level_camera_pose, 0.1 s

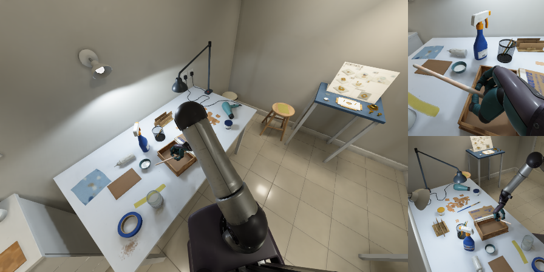R -188 739 450, -46 76 -46, -71 0 70, 0, tips 18 36 106, 19 56 107, 6 45 63, -10 43 55, -22 42 51. Base. Camera 848, 0 76 65, 100 0 0
R453685362454576454429500570000t500500500i500500500m500500500r500500500l500500500 B500500500

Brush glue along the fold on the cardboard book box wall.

R458685358454575453429500570001t503515492i502487492
